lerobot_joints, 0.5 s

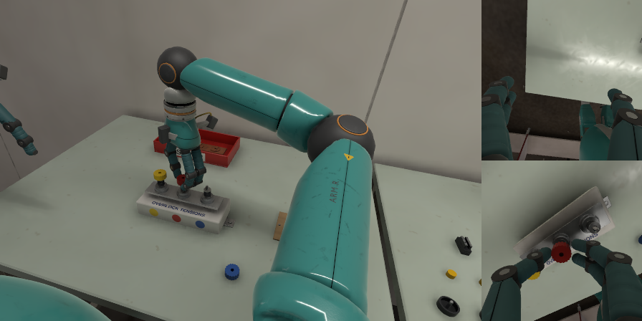R joints 124 46 -67 92 100 -100 -155, 506 -29 103, -1 1 -100, -63 -78 0, 27, tips 0 -23 146, 12 22 146, -12 22 147. L joints 150 98 -96 113 -64 101 -44, 430 318 180, 0 0 -100, 0 -100 0, 126, tips 0 75 145, 12 -74 147, -12 -74 147. Torso joints 340. Base. Camera 27 -204 482, 83 9 -55, 15 -99 6
{"right_j1.pos": 124.1, "right_j2.pos": 45.9, "right_j3.pos": -67.5, "right_j4.pos": 92.3, "right_j5.pos": 100.4, "right_j6.pos": -99.8, "right_j7.pos": -155.4, "right_grip.pos": 22, "right_thumb_x.pos": 0.0, "right_thumb_y.pos": -22.5, "right_thumb_z.pos": 145.8, "right_index_x.pos": 11.5, "right_index_y.pos": 21.6, "right_index_z.pos": 146.3, "right_middle_x.pos": -11.5, "right_middle_y.pos": 21.9, "right_middle_z.pos": 146.7, "left_j1.pos": 150.4, "left_j2.pos": 97.7, "left_j3.pos": -95.6, "left_j4.pos": 112.7, "left_j5.pos": -63.8, "left_j6.pos": 100.6, "left_j7.pos": -43.6, "left_grip.pos": 100, "left_thumb_x.pos": 0.0, "left_thumb_y.pos": 75.1, "left_thumb_z.pos": 145.4, "left_index_x.pos": 11.5, "left_index_y.pos": -74.0, "left_index_z.pos": 146.5, "left_middle_x.pos": -11.5, "left_middle_y.pos": -74.0, "left_middle_z.pos": 146.5, "t1.pos": 339.7, "forward.pos": 0.0, "left.pos": 0.0, "turn_left.pos": 0.0}

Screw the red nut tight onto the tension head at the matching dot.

{"right_j1.pos": 123.8, "right_j2.pos": 45.7, "right_j3.pos": -67.0, "right_j4.pos": 92.1, "right_j5.pos": 100.2, "right_j6.pos": -100.2, "right_j7.pos": -160.0, "right_grip.pos": 15, "right_thumb_x.pos": 0.0, "right_thumb_y.pos": -18.9, "right_thumb_z.pos": 145.2, "right_index_x.pos": 11.5, "right_index_y.pos": 17.6, "right_index_z.pos": 146.3, "right_middle_x.pos": -11.5, "right_middle_y.pos": 16.9, "right_middle_z.pos": 146.7, "left_j1.pos": 150.5, "left_j2.pos": 97.7, "left_j3.pos": -95.6, "left_j4.pos": 112.7, "left_j5.pos": -63.8, "left_j6.pos": 100.7, "left_j7.pos": -43.6, "left_grip.pos": 100, "left_thumb_x.pos": 0.0, "left_thumb_y.pos": 75.1, "left_thumb_z.pos": 145.4, "left_index_x.pos": 11.5, "left_index_y.pos": -74.0, "left_index_z.pos": 146.5, "left_middle_x.pos": -11.5, "left_middle_y.pos": -74.0, "left_middle_z.pos": 146.5, "t1.pos": 339.8, "forward.pos": 0.0, "left.pos": 0.0, "turn_left.pos": 0.0}
